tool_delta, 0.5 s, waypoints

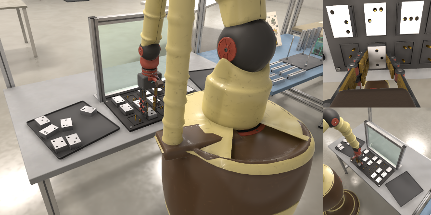R -33 605 932, 1 100 0, 83 -1 56, 41. Base. Camera 648, 2 54 84, 100 -4 0

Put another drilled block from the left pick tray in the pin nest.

R499500501500500500511 B500500500
